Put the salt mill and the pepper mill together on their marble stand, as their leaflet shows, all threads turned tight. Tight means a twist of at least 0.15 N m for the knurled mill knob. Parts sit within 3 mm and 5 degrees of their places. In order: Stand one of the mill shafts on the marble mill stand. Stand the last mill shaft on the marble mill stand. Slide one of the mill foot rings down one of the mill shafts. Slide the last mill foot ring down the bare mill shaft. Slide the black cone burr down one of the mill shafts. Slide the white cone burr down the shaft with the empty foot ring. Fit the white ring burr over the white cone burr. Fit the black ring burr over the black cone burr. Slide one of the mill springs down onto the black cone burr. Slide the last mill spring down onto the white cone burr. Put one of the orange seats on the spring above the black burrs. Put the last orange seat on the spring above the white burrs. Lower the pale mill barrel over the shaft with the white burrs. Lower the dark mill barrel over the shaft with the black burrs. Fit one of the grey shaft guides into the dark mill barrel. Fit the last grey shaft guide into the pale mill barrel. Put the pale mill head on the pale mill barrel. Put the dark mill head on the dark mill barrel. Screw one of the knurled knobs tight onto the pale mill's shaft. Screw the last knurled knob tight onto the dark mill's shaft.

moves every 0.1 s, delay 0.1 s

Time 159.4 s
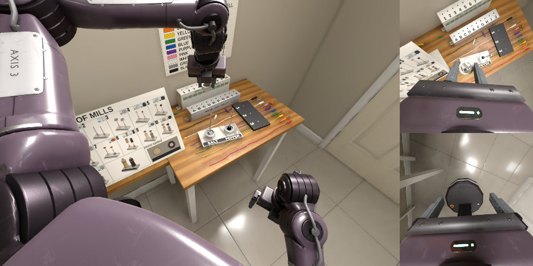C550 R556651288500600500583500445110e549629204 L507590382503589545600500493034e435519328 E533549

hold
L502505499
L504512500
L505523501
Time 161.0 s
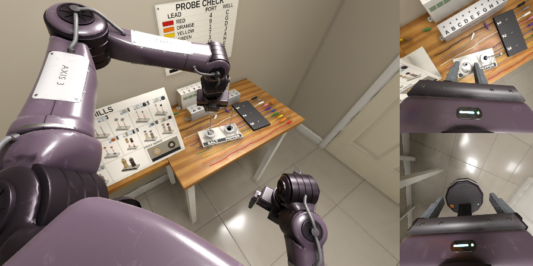C550 R556651288500600500583500445110e549629204 L513622386503589545600500492034e444533336 E533549

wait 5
L501505502
L501513506
L501524505501501500500
L501534501
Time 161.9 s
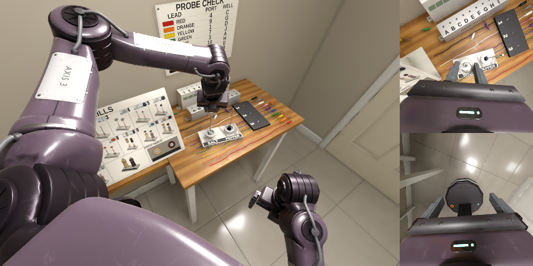C550 R556651288500600500583500445110e549629204 L513626388503589545600500492034e446536337 E533549

L501541498e506528506
L500543498e507527505
L499542499e511522504
L501538499
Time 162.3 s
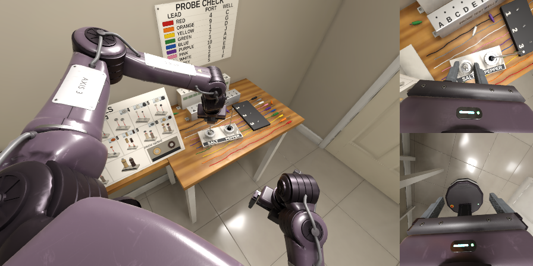C550 R556651288500600500583500445110e549629204 L513645388503589546600500492034e449547339 E533549

L501531498
L500521498
L500512498
L500506498500500499511e500508500
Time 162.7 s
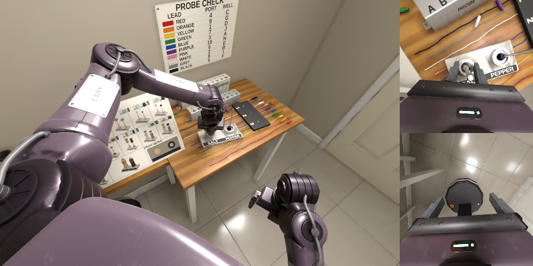C550 R556651288500600500583500445110e549629203 L513658388504589546600500491034e452552339 E533549

Le499506500
Re500499502
Le502501500
Re499496501
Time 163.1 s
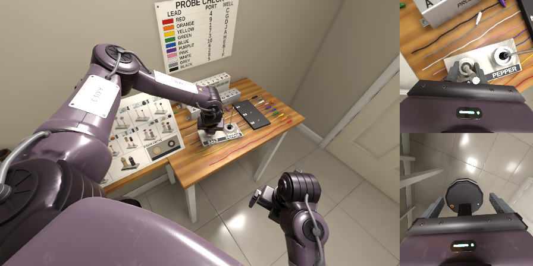C550 R556650288500600500583500445110e550629204 L513658388504589546600499491037e451553339 E533549

Le501503500
Re500496501
hold
L501498500
